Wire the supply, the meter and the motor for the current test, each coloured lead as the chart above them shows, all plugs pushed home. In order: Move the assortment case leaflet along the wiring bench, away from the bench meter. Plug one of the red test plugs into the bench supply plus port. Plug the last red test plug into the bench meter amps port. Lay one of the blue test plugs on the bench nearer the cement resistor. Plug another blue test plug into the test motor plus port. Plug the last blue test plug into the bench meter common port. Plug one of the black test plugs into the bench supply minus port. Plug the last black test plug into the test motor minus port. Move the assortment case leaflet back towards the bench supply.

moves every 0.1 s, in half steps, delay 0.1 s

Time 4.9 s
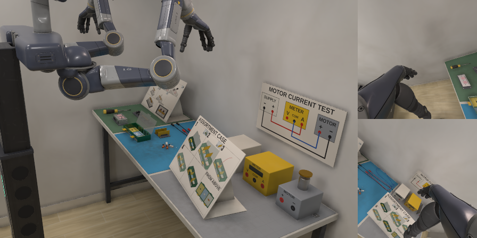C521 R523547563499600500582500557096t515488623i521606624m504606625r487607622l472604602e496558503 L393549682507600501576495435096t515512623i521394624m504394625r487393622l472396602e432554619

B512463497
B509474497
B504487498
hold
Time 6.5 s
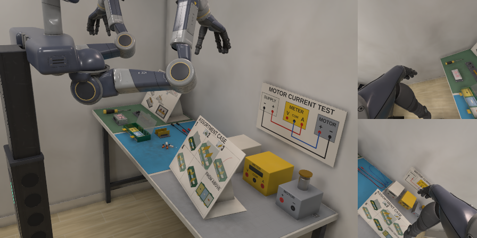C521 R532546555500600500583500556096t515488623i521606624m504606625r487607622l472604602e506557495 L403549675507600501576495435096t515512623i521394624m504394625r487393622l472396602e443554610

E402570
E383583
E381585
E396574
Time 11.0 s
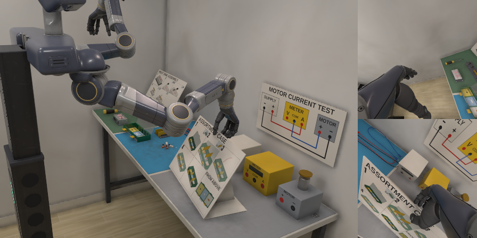C521 R549637565462591486578540549025t515526624i521566625m504566625r488567622l472568609e503596497 L403549674507600501576495435096t515512623i521394624m504394625r487393622l472396602e443554611

Rt500502500i500499500
Rt500505499i500497499m500498499
Rt500498500i500501500m499500500
Rt500502500i500497500m500496500r500495500l500496500
Rt500502501l500495500
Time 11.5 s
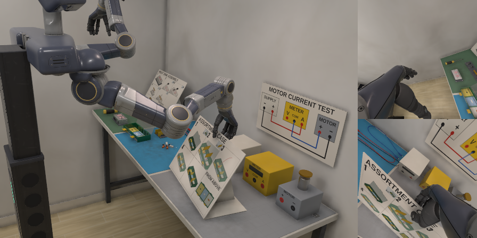C521 R549638564462591486578540549019t515530624i521564625m504565625r488566622l472568609e503596496 L403549675507600501576495435096t515512623i521394624m504394625r487393622l472396602e443554611

Ri500496500m500495500r500495500l500494500
Rt500503500i500496500m500495500r500495500l500494500
Rt499504500i500496500m500495500r500495500l500494500
Rt499504500i500496500m500495500r500494500l500494500
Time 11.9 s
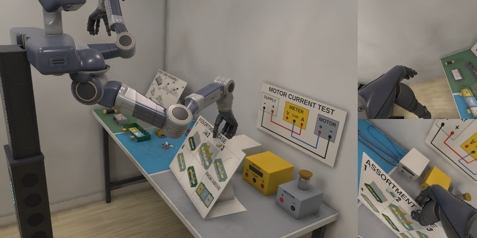C521 R549638564462591486578540549010t516533624i521559625m504559625r488559622l472560609e503596496 L403549675507600501576495435096t515512623i521394624m504394625r487393622l472396602e443554611

Rt500504500i500496500m500495500r500494500l500494500
Rt500499500i500496500m500495500r500494500
Rt500499500i500496500m500496500
Rt500501500i500497500m500499500l500498500
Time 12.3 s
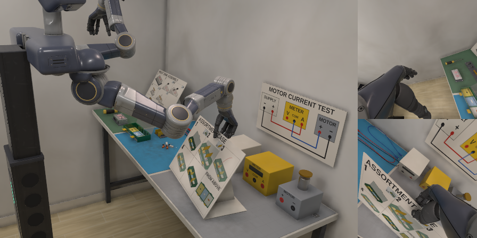C521 R549638564462591486578540549003t515535625i521554625m504552625r488552622l472554610e503596496 L403549674507600501576495435096t515512623i521394624m504394625r487393622l472396602e443554611

Rt501512497i500496499m500498499l500499500
Rt503527490i499489495m501495497r500497500l500497500
Rt505538480i498482490m501491495
Rt505537480i498479489m501490495
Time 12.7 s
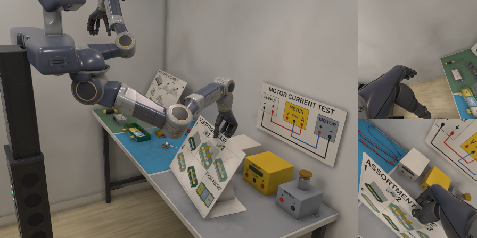C521 R549638564462591486578540549000t516539624i521553625m504551625r488549622l472551610e503596496 L403549674507600501576495435096t515512623i521394624m504394625r487393622l472396602e443554611

Ri498478488m500489494r501494497l501498500
R496498499r501493496
R484492494502500493500t504535480
R470484487503500489500
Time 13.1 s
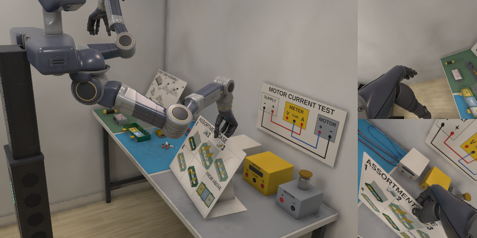C521 R549638564463592486578539549000t516540624i520553625m502550624r487548622l473549610e502597494 L403549675507600501576495435096t515512623i521394624m504394625r487393622l472396602e443554611

R459476483504500484500
R450474481507500480500
R446472480507500480500 L496500499
R446472480507500480500
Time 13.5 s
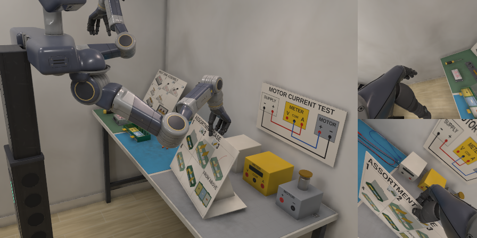C521 R540634561476597491582526551000t516541624i520553625m502550624r487548621l473549610e498603483 L403549674507600501576495435096t515512623i521394624m504394625r487393622l472396602e443554611

R453468483506500482500
R460462487505500486500t503535481m503489494r502495498e492500475
R473456492502500491500e505482486
R489454497
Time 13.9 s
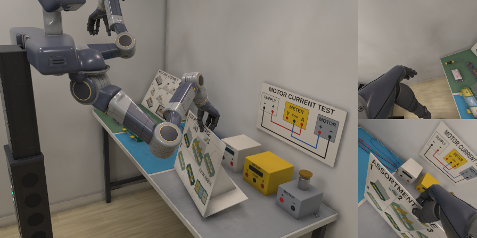C521 R531626558488599496585512552000t516541624i520554625m502549624r488546621l473549610e495604477 L403549674507600501576495435096t515512623i521394624m504394625r487393622l472396602e443554611

R496460499i499476488r500498499
R498472500
R498484500
hold
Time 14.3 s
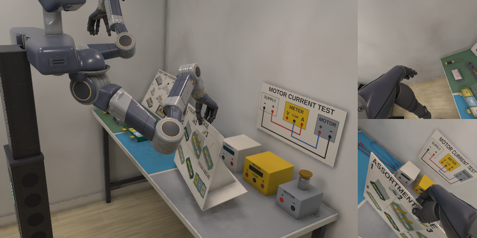C521 R531619557489599495585512551000t516540624i521553625m502549624r487547621l473549610e497601478 L403550675507600501576495435096t515512623i521394624m504394625r487393622l472396602e443554611

R496496499
hold
R499496494
R503496470500498500500
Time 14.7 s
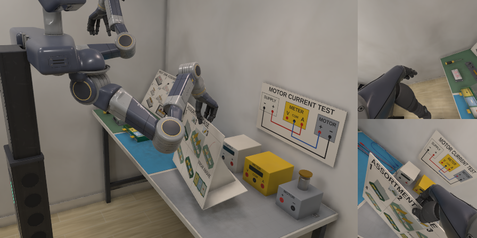C521 R530619557489599495585512552000t516540624i521553625m502549624r487547621l473549610e497601478 L403549674507600501576495435096t515512623i521394624m504394625r487393622l472396602e443554611

R508496440t502535480m503489493
R512496415500496500500
R514498400500494500500e459512434
R517498393500494500500m499490494e455508433
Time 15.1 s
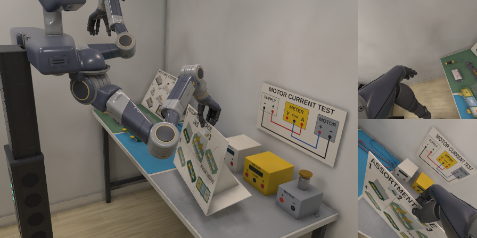C521 R533619543489599495583512554000t516540624i521553625m506550625r487547621l473549610e490604466 L403549675507600501576495435096t515512623i521394624m504394625r487393622l472396602e443554611

R517496393500494500500e453510442
R517496395500494500500e453510450
R517498395500494500500e456506455
R517496393500494500500t501534481m501489493e459502459
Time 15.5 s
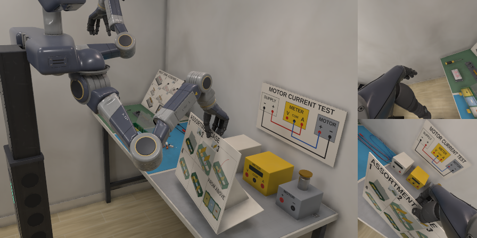C521 R537619518489599495581512558000t516540624i521553625m504550625r487547621l473549610e479606453 L403549674507600501576495435096t515512623i521394624m504394625r487393622l472396602e443554611

R515496395498494500500e465498465
R513496402498496499500e469496473
R511496411500496498500m497490495e474494478
R510496430e484492483
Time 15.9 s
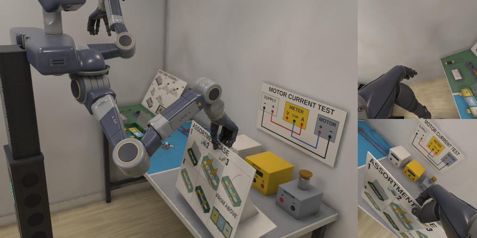C521 R541619495489599495579512561000t516540624i521553625m508550624r487546621l473549610e471606447 L403549674507600501576495435096t515512623i521394624m504394625r487393622l472396602e443554611

R507496451498498500500e493492489
R502496475e499496494
Re500498498
Rt500535481m497489494
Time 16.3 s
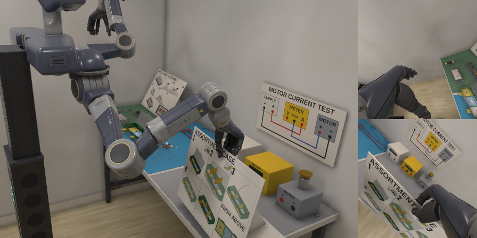C521 R543619486489599494578512562000t516540624i521553625m508550625r487547621l473549610e469605445 L403549674507600501576495435096t515512623i521394624m504394625r487393622l472396602e443554611

hold
hold
hold
R496514501
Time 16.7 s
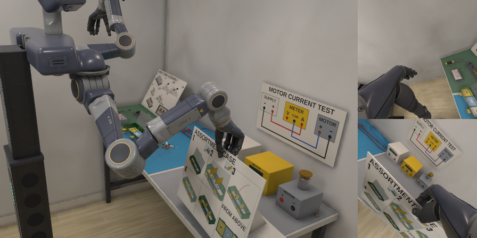C521 R543619486489599494578512562000t516540624i521553625m504550625r487547621l473549610e470605445 L403549674507600501576495435096t515512623i521394624m504394625r487393622l472396602e443554611

R499532502
R506542507499500502500
R513544511498500507500
R528536520493500512500
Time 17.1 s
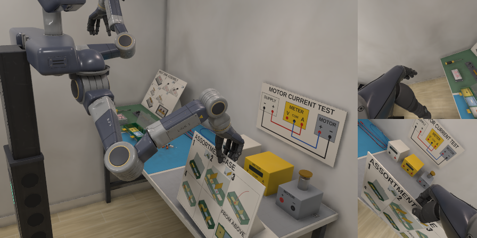C521 R544627487487599494577514562000t516540624i521553625m504550625r487547621l473549610e469609448 L403549674507600501576495435096t515512623i521394624m504394625r487393622l472396602e443554611

R543526524490500517500e560466524
R548520527488500519500e570456532
R546520528488500519500e566460542
R534522522492500516500t501534481m501489493r502496498e553470540
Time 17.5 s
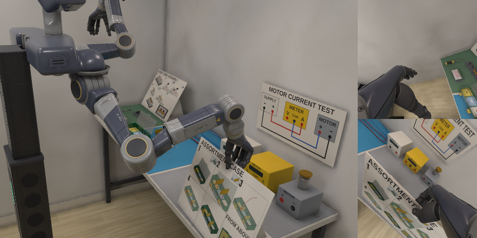C521 R554633492474596486574529560000t515540624i521553625m504550625r487547622l473549610e484600455 L403549674507600501576495435096t515512623i521394624m504394625r487393622l472396602e443554611

R525518517493500512500
R517512510494500510500
R512506507497500505500
R505502505
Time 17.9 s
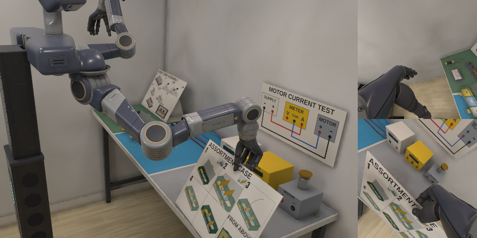C521 R560637495464592482571539559000t515540624i521553625m502550624r488547622l473549610e491596461 L404549674507600501576495435096t515512623i521394624m504394625r487393622l472396602e443554611

hold
hold
hold
R496496501498500500500t500527487i499482491m503491494r500497499
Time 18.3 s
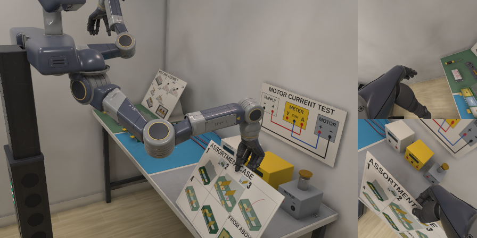C521 R560638496464592482571539559000t515540624i521553625m502550624r488547622l473549610e491596462 L403549674507600501576495435096t515512623i521394624m504394625r487393622l472396602e443554611

Rt500509497i500494498m501497499r500499500
R498498500t500499500i501501500m499500500r500501500l500501500
Rt500498500i501502500m499502500r500502500l500503500
Rt500497500i500503500m499503500r500504500l500504500
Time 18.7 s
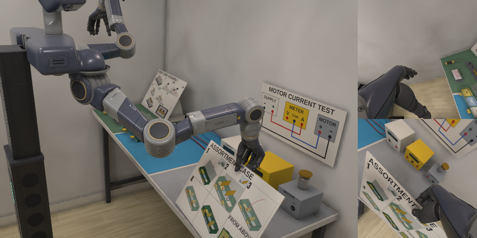C521 R561638496464591481571540558000t515538624i521555626m502551625r488549622l473550610e491596462 L403549674507600501576495435096t515512623i521394624m504394625r487393622l472396602e443554611

Rt500497500i500504500m499504500r500505500l500505500
Rt500489500i500512500m499514500r500516500l499515500
Rt500491500i500512499m501512500r499514500l500513500
Ri500507500r500510500l500509500
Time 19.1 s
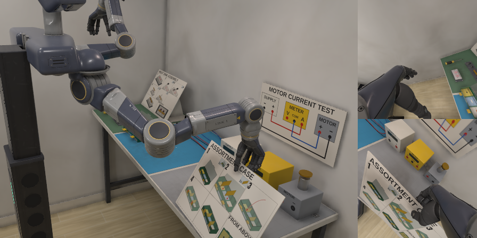C521 R561638496464591481571540558020t515529624i521566625m501564625r488562622l472563610e491596462 L403549674507600501576495435096t515512623i521394624m504394625r487393622l472396602e443554611

Ri500501500m502503500r500505500l500506500
Rm502501500
hold
hold
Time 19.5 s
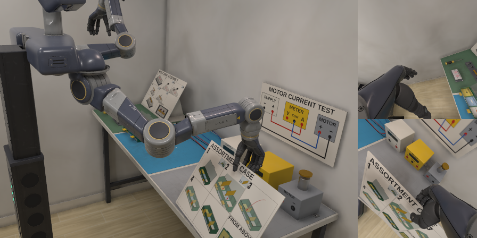C521 R561638496464591481571540558024t515527624i521567625m504566625r488567622l472569610e491596462 L403549674507600501576495435096t515512623i521394624m504394625r487393622l472396602e443554611

hold
R496496501
R500488502
R505478505
R510464508
R513452511
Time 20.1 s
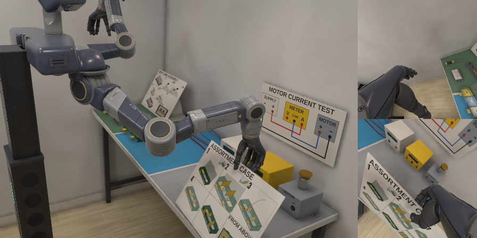C521 R562635496464591481571540558024t515527624i521567625m504566625r488567622l472569610e493593463 L403549674507600501576495435096t515512623i521394624m504394625r487393622l472396602e443554611

R515446511
R517448510
R508466506
hold
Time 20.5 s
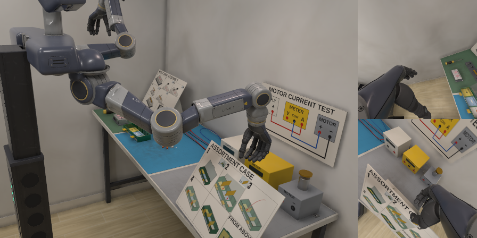C521 R566624499464591481571540558024t515527624i521567625m504566625r488567622l472569610e497587467 L403549674507600501576495435096t515512623i521394624m504394625r487393622l472396602e443554611

R498498500
hold
hold
hold
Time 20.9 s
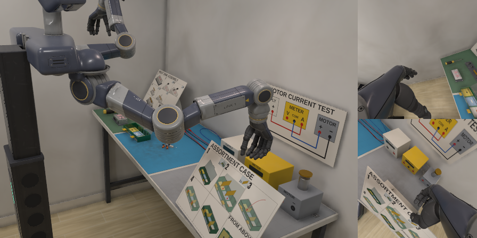C521 R566624499464591481571540558024t515527624i521567625m504566625r488567622l472569610e497587467 L403549674507600501576495435096t515512623i521394624m504394625r487393622l472396602e443554611

Rt500496501i500506501m500497498r500499499
Rt499484502i498518502m501484486r501489493l502495498
Rt500471501i496529501m501479470r502477476l505479488
Rt500468498i495530497m502482460r502475457l507470469
Rt500476497i496521496m501492469r502488458l505478459
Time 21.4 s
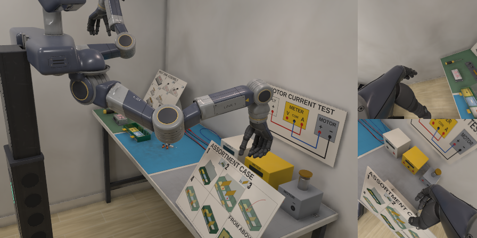C521 R566623499464591481571540558048t515506626i518591628m505547602r488547605l476553602e497587467 L403549674507600501576495435096t515512623i521394624m504394625r487393622l472396602e443554611

Ri498510497m501499484r501497472l501492466
Rt500495499m500499494l500500484
Rm500501495r500500495l500502494
R493498504t501503501i500491502l500501497 L495504503500498502500
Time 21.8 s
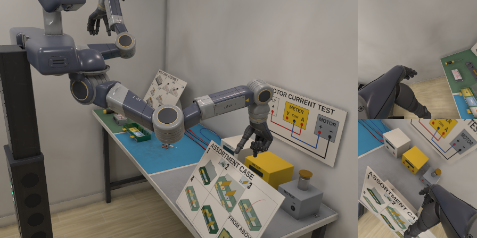C521 R566623499464591481571540558071t515488623i515606624m506542578r490540568l479538563e497587467 L403549674507600501576495435096t515512623i521394624m504394625r487393622l472396602e443554611

R473496525503500497500t501512502i500489502e491512488 L487526522509494512500e510530491
R450498549505502495500t500513501i500486500e481528480 L478550543520488522500e513570495
R431498571507502494500t500511500i500488494e477540483 L469570557528484532500e508616506
R420498584508502492500t500508496i500489488e477546489 L457584566534484539500e496650509
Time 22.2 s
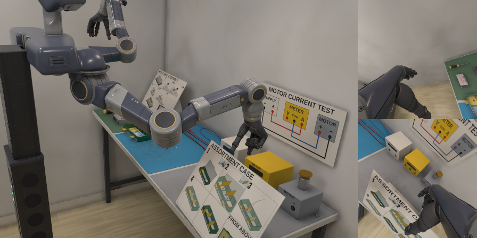C521 R559623506467593484572536559052t515500625i515591625m506544574r490540566l478539560e493592463 L400557681495599511579511440096t515512623i521394624m504394625r487393622l472396602e445569611

R415498589510502489500t500510490i501489484e478546493 L446590565538490544500e480668501
R417498588512502489500t500512483i501490488e482544500 L440590558541496548500e456676488
R423496579512502491500t500509486i501490494e485538508 L441584543538504546500
R427498571512500491500t501510491i501491498e488534511 L444580530535512543500
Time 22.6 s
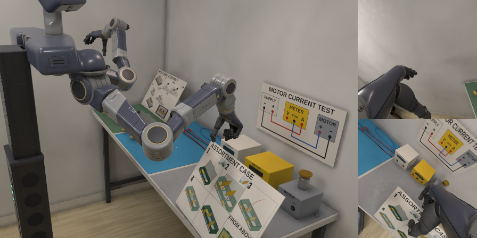C521 R542623526475596491576525560031t516514612i516576608m506544574r490540566l478539560e488602462 L388576696461584537571553454096t515512623i521394624m504394625r487393622l472396602e436606609

R434500566510500491500t501510497i500495500e491530513 L453578518530520538500
R443498559510502491500t501510499i500495500e494524516 L462574505522526532500
R447498554511502493500t500503499i501495499m500500499r500500499l501500499e496522516 L468572496517528527500
R450500549509500494500t500499500i500498500m501500500 L472570488512528524500
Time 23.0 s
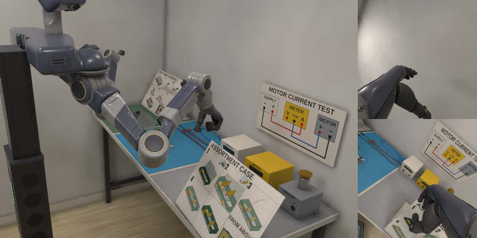C521 R528623541482598499578515561015t517525606i517568608m506544574r490540566l478539560e486608465 L378592700449561560546579458096t515512623i521394624m504394625r487393622l472396602e411635595

R456500546507500494500t500501500m500500501 L481562482504528516500
R459500543507500496500t501503500m500500501 L488554476500526508500
R461500541509500496500t500507498i501493497m500500499r500500499l500500499 L489552474498524507500
R459500541509500494500t500501500i500499500m500500499r500500501l500499500 L489550472498524507500
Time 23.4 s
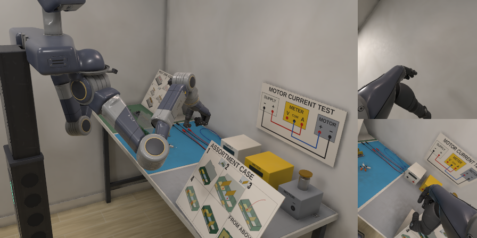C521 R519624551485599505578508561013t517527606i517567608m506543575r490540565l479539559e486613469 L375605696457553573527585454096t515512623i521394624m504394625r487393622l472396602e378646584

R454500546507502494500i500501501r500500501e503510520 L491552463495524503500e319480475
R449502552509502496500m500500501l500500501e506508525 L493556454490526500500e344460462
R445502555509500496500 L493562448485526499500e377450444
R436502567511500495500 L500568432482528494500e391434426
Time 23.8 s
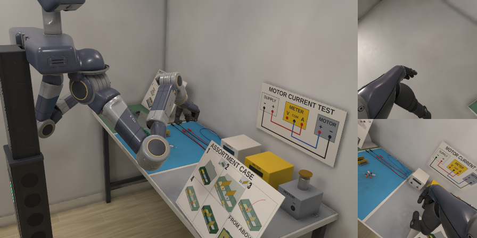C521 R509624562490599512579501561012t517527606i518566608m506543574r490540566l479539560e487615475 L374618688471556578515583446096t515512623i521394624m504394625r487393622l472396602e342638575

R427504580513502495500 L503574413476532487500e390410420
R420504584511502495500 L502570407473528482500e402398429
R416504586509502494500 L503562411472522480500
R419506588509502494500 L504554433480516484500
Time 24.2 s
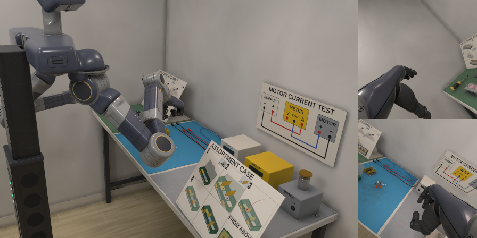C521 R493625581494598520580493560012t517527606i518566608m506543574r490540566l479539560e490617491 L376633668494571570510571430096t515512623i521394624m504394625r487393622l472396602e321617559

R419508588507502496500e506500601 L505548460487510489500
R419510588507502496500e502492607 L503532481
R419510588507502494500e490492610
R418512586505502495500e479490608
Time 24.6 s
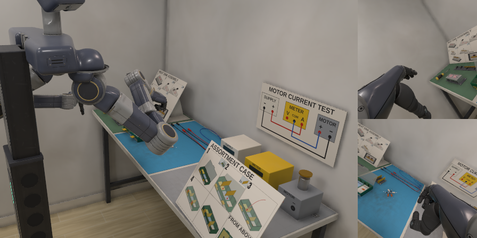C521 R475627601498597525580487558012t517527606i518566608m506543574r490540566l479539560e490616515 L377643660503576564510564424096t515512623i521394624m504394625r487393622l472396602e319611556

R418514586505502495500e470488604
R421518581507502494500e461490594
R427522573507500494500e458492580
R446528557505500495500e464496556
